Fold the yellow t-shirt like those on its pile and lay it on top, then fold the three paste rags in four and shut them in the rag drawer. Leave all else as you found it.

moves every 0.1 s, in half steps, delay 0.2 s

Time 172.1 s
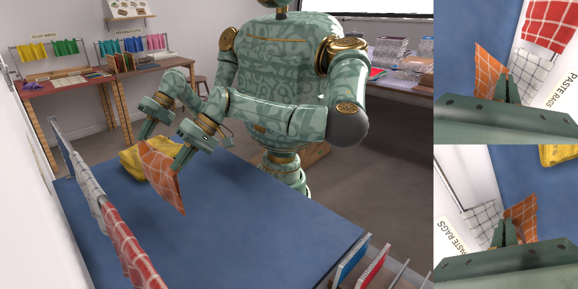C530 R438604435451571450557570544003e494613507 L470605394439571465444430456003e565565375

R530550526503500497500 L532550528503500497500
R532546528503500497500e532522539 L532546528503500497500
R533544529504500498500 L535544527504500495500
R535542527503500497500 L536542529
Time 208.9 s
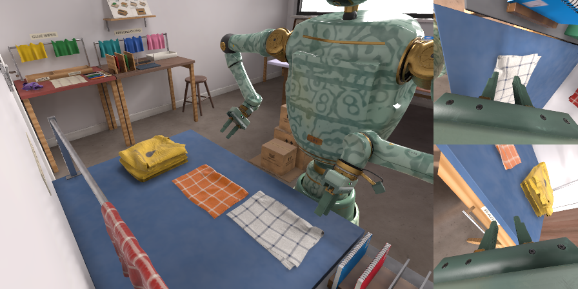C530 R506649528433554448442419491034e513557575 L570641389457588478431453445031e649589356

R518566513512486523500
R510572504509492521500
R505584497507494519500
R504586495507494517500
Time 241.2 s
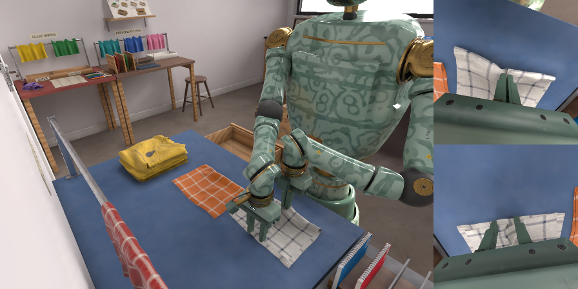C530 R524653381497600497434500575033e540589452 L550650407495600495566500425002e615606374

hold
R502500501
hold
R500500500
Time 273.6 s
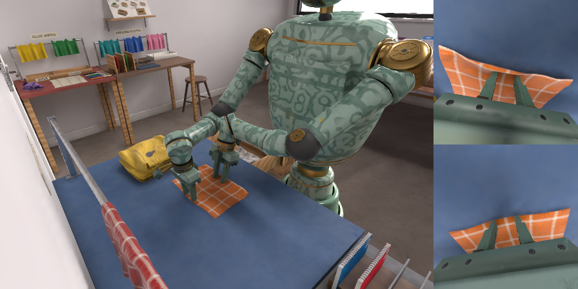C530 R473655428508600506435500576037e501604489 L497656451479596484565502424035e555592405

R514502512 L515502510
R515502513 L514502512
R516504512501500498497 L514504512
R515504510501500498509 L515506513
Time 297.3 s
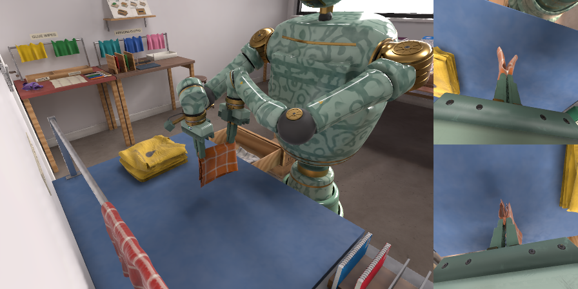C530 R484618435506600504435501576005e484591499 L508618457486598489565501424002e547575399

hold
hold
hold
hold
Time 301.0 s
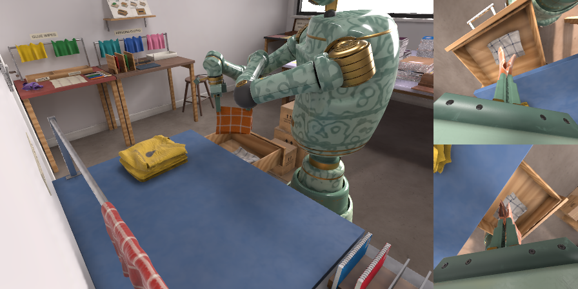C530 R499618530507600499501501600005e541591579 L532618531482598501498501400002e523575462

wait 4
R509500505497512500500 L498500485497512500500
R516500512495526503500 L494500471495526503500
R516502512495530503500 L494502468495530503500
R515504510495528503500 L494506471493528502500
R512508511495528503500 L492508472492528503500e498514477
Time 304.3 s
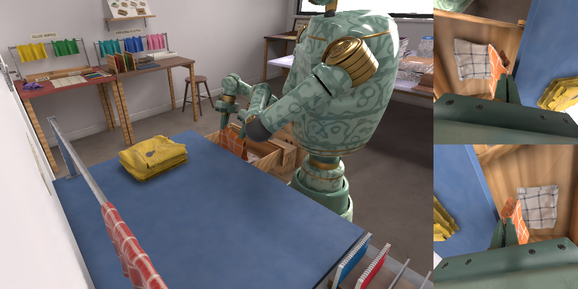C530 R503643534480595475577531555005e579622555 L523644511463593494423466445002e531598443

hold
hold
hold
hold
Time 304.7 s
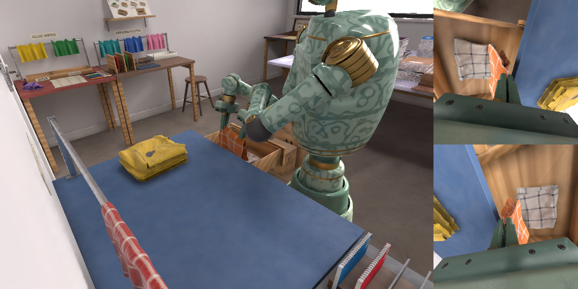C530 R503643534480595475577531555004e579622555 L523644511463593494423466445002e531598443

hold
hold
hold
hold
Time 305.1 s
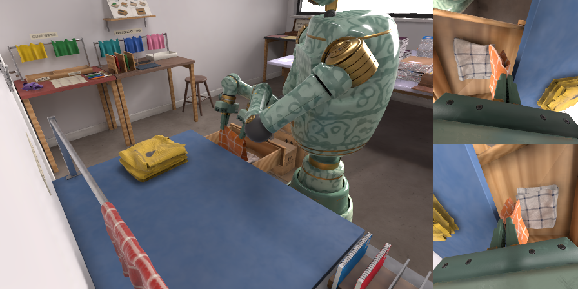C530 R503643534480595475577531555004e579622555 L523644511463593494423466445002e531598443

hold
hold
hold
R491510492499500502500 L489510491499500502500
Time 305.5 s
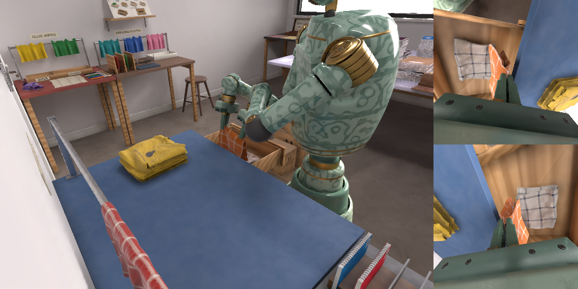C530 R503643534480595475577531555005e579622555 L523644511463593494423466445002e531598443

R482522484497500503500 L480520483496500505500
R483526483496500505500 L480526483496500505500
R485526487498500506500e507500458 L483526486496500505500
R488526489498500506500 L488526489496500505500
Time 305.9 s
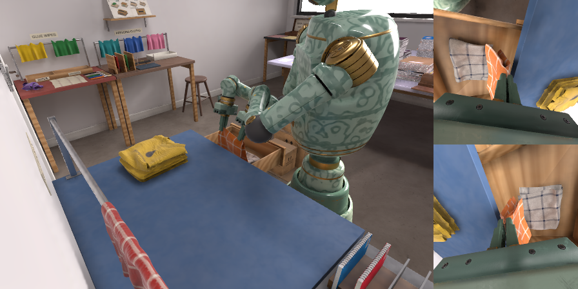C530 R500647532479594473577533555005e579622549 L520647508462592492424464446002e531598441

R492526491 L491526492498502506500
R497528495499500504500e509502489 L494526495498502506500
R498528499499500504500e513502498 L498528499497500503500
R502528501e511502502 L502530501
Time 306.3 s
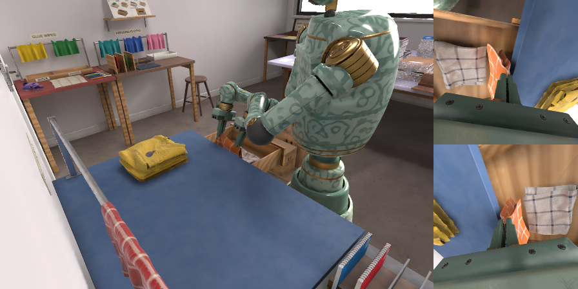C530 R498653529476593472576537554004e581622543 L518653506458590490425459447002e532600440

R505528504e511504502 L506528502
R512524508 L510524506
R516518512 L515518510
R521514518 L522514517501500498500
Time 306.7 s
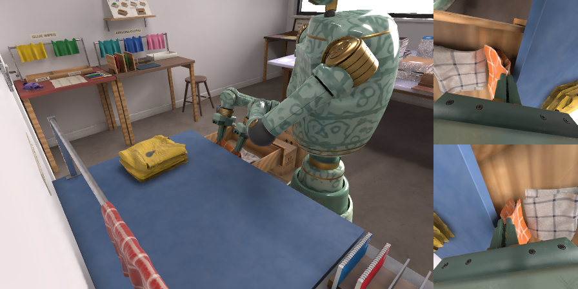C530 R498659530474592471575538554004e583623544 L518660507458590489426458447002e534601442

R525514519 L527512521
R525514519 L527512521503500497500
R525514519503500497500 L524514518504500495500
R522514517504500495500e514500502 L522516517504500495500
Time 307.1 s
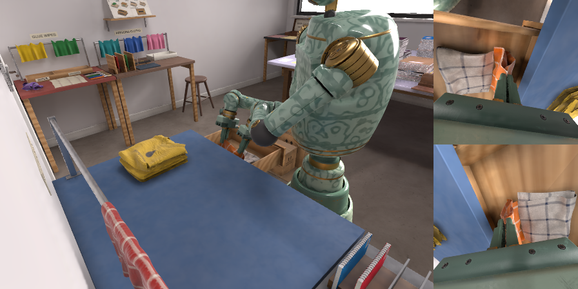C530 R503663534474592471575538554004e589624545 L523663511459590489425460447002e537603445

R522516517502500494500e511500499 L522516517504500495500
R524516518504500493500 L524516518505502494500
R524516518505500494500 L524516518505502494500
R522516517505500494500e511502499 L524516518507500492500
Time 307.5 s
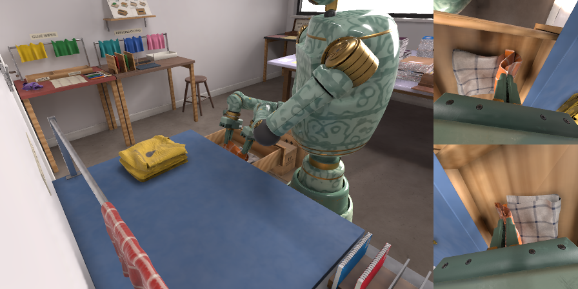C530 R508666538477594473576534555004e592624545 L528667515462592492424464446002e540605448

R524518518507500492500e508500499 L524516518508500491500
R524518518508500491500e507500504 L524516518509500489500
R524516518508500491500e506500500 L524516518509500489500
R524516518506500490500e506502500 L521518518511500488500
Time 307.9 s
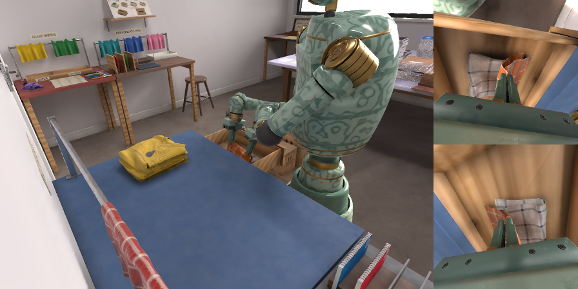C530 R513670542483596478578527556004e594624546 L533671519468595497422472444002e542606450

R524518518508500491500e506502508 L521518518511500488500
R524518518511500488500e504500514 L524516518511500488500
R525518519510500485500 L525516519512500486500
R524516518510500485500 L524518518513500485500
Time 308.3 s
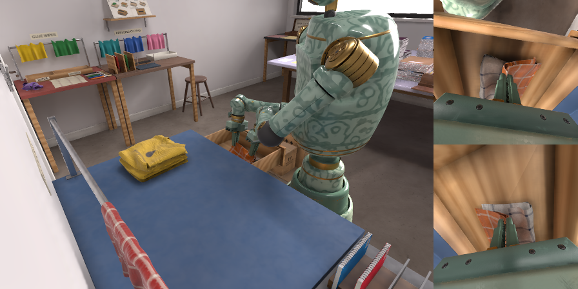C530 R518674546490598483580518558005e596624547 L538675523476597504420483442002e543607450

R521516518512500486500 L522518517513502485500
R514510512508500491500 L513510509
L505502504503500497500
hold
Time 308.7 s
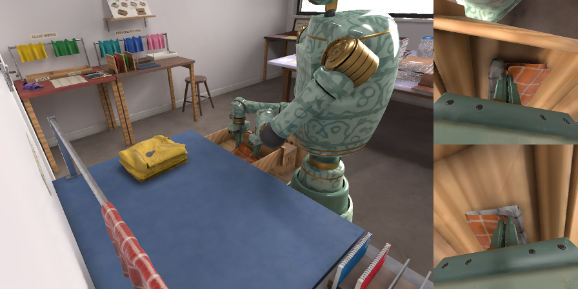C530 R523678550500600492581505559005e595624550 L543679527487598513419496442002e545608449

hold
R500500500500500500511 L501498498500500500513
hold
hold
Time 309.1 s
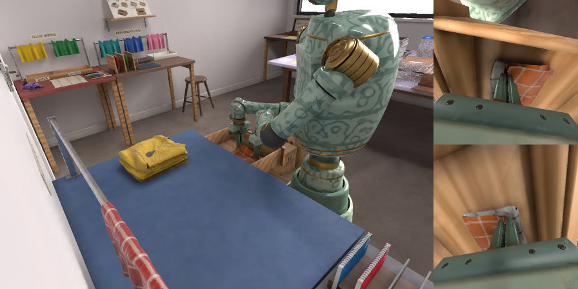C530 R523678550501600492581504559005e595624550 L543679527487598513419497442003e545608449

hold
hold
hold
hold
L500500500
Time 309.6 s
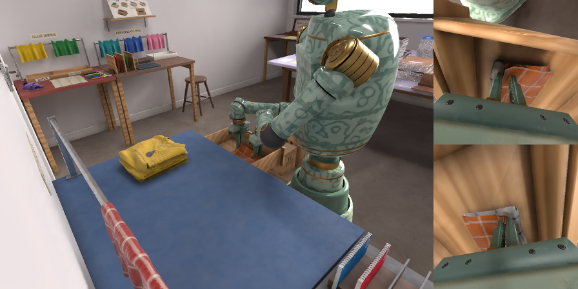C530 R523678550501600492581504559016e595624550 L544679527487598513419497442015e545608449

hold
hold
R509498505500500500509 L508498507500500500509
R515496510500500500513 L515498513500500500514
R516496512 L516496512
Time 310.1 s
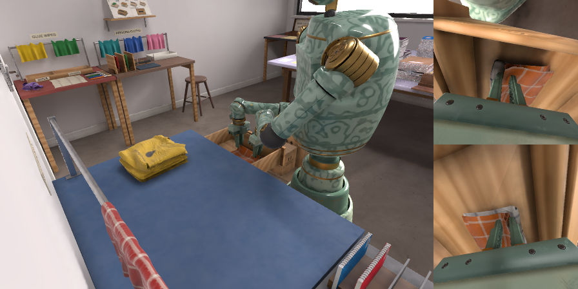C530 R524678551501600492581504559017e596624550 L544679527488598513419498442024e545608450

R515494510 L513494509
R512488508 L511488509
R508484507 L509484508
R505488504 L507488504
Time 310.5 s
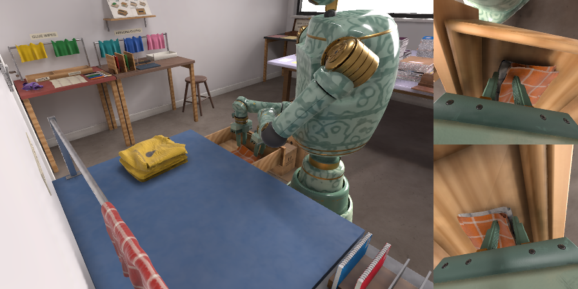C530 R527677553501600492581504559029e599625552 L547677530487598513419497442029e546608452

hold
hold
hold
hold
hold
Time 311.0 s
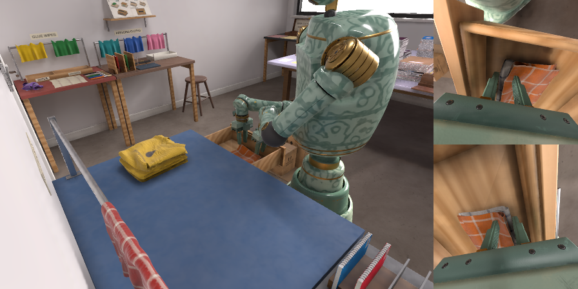C530 R528675553501600492581504559029e599625553 L548676530487598513419497442029e546608452

R502500501
hold
R502498501
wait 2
R498466499 L500466500
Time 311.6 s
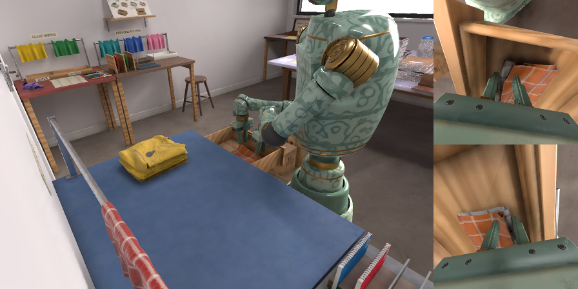C530 R528675554501600492581504559029e599625553 L548676530487598513419497442029e546608452

R497434497500500503503e493498542 L498432499500500500503e477486496
R493426496 L494424498
R489432491 L491432495
R481436486 L484434488
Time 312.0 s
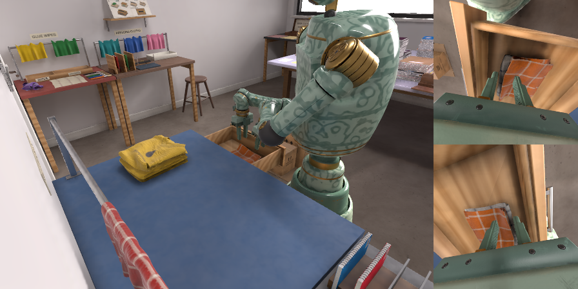C530 R527664553499600492581505559032e598624560 L547665530487598513419498442032e543606451

R473440479 L476438479
R464442471498502499500 L464442471
R455444466498502499504 L456444465499500502503
R448450460 L448446460
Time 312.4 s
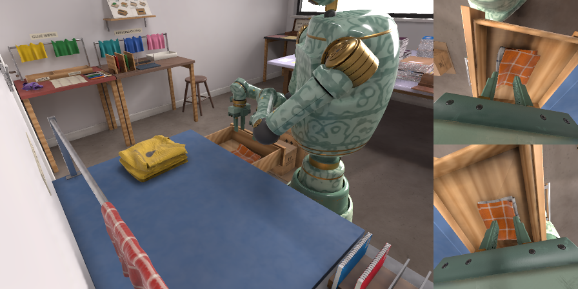C530 R521649548500600492581505558034e587622569 L541650525487598513419497442032e537603447

R446456458 L445452457
R465472473 L464472471
R489490491
hold
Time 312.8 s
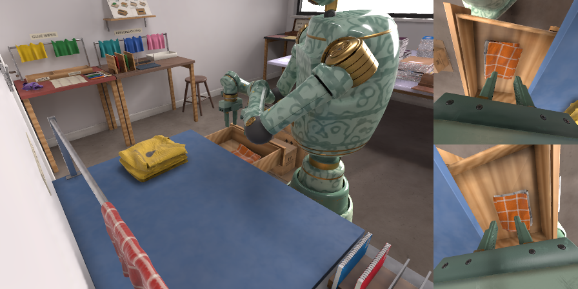C530 R512642541501600492581504558036e572617571 L532642518487598513419497442035e530598439

hold
hold
hold
hold
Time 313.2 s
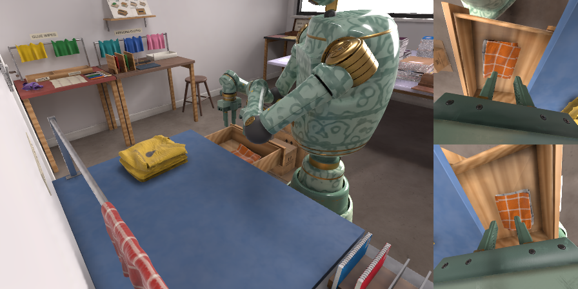C530 R512642541500600492581505558036e572617571 L532642518487598513419497442035e530597439

hold
B501501505
B502503515
B503504526
R500498497 B505506536
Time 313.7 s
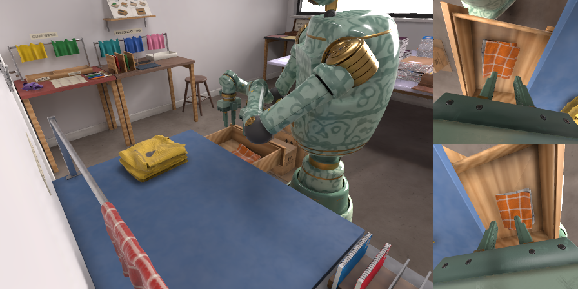C530 R510642538500600491580505560036e570617569 L531642516487598512420497440035e531597437

B506508546
B507510555
B508511561
B509512567
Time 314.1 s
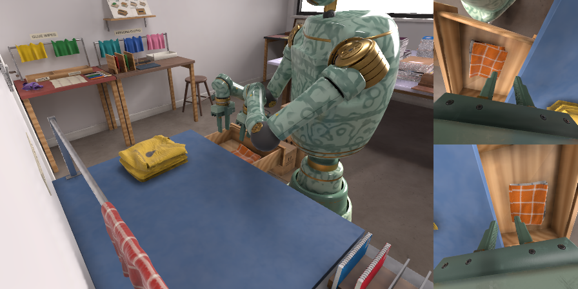C530 R502642521502600492571505571036e556617560 L525642501485598511429497430035e536597423

B509513572
B510514576
L501498498 B510514578
B510514576
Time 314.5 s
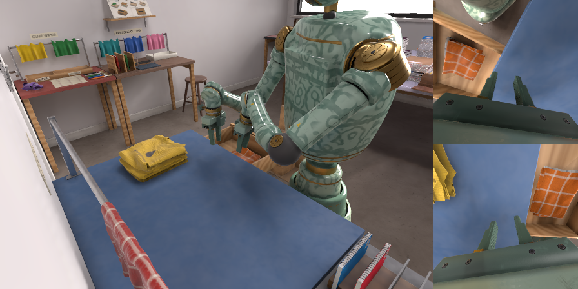C530 R492642486504600493551505586036e538617540 L520642473483598507449497414035e548597403

B510514574
B509513571
B508512567
B508511561
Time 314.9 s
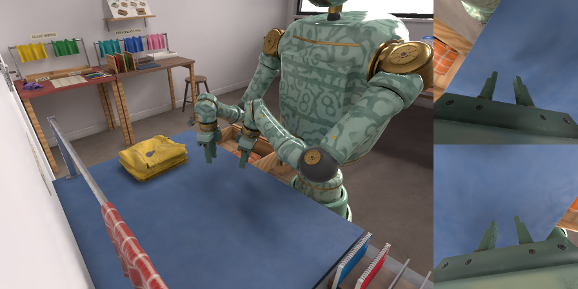C530 R492642457505600494533504594036e524617516 L521642450482598503467497406035e565597385

B507509552
B506507543
B505506535
B503505524
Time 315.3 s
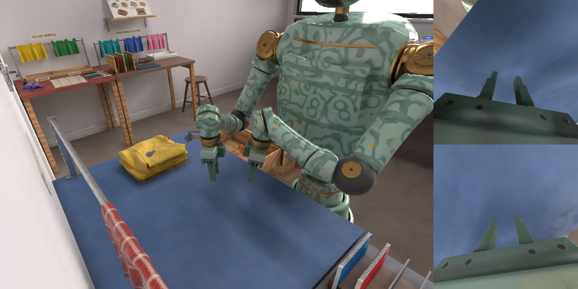C530 R495642434506600494517504599036e517617498 L526642431482598500483497401035e580597375

B502503513
hold
hold
hold
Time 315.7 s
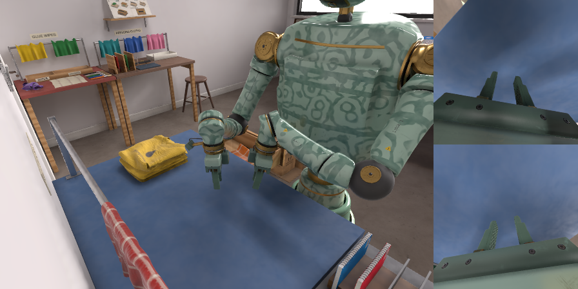C530 R497642427506600495512504599036e516617492 L528642426482598499488497401035e585597372

hold
R496484489493508508500 L499484467493506505500
R490468478487516512500e508502491 L497468436486514507500
R490462472484520515500e509502489 L499462425485516508500
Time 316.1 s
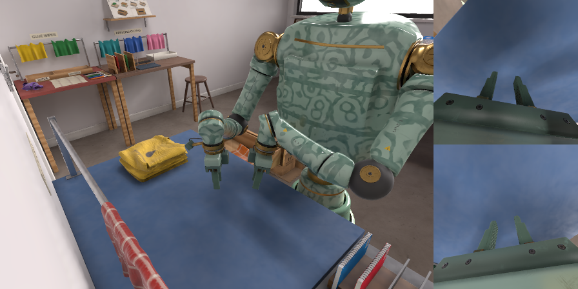C530 R497641426504600492514507599036e517617491 L528641423480598497486494401035e585596370

R488464474484520515500 L498464426485514508500
R490464475484520515500 L498464426485514508500
R490462475484520515500 L496464425483516507503
R490464475484518515500 L496464425483514507500
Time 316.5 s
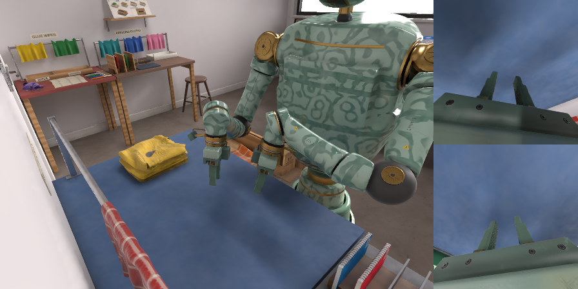C530 R494633420491598481528521594036e520618488 L527632407473596489475482405035e590590359

R490464475484518515500 L496462425484514510500
R491464477486520517500 L496464428484514510500
R491466479486518517500 L497468434485514508500
R495478488491510511500 L499480462
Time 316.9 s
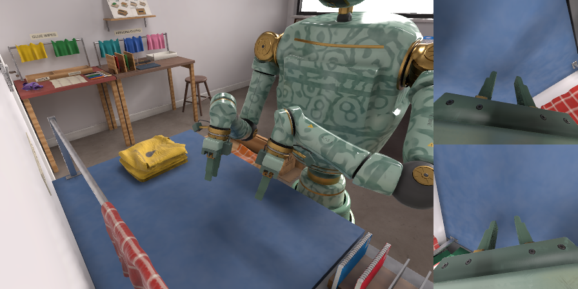C530 R492624415476593471538536585036e526619482 L526624390465592481466469411038e597585351

L499492489497502500500
hold
hold
hold
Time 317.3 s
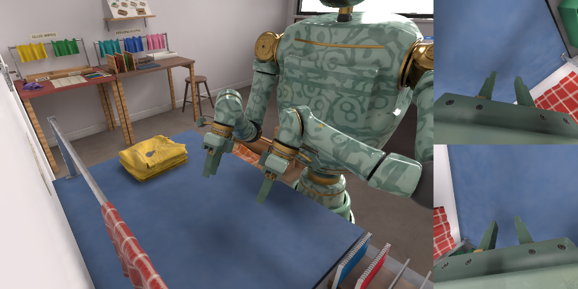C530 R491622413470590469540541582036e528619480 L526622385463591479463465414038e599583348

hold
R501500498
hold
hold
hold
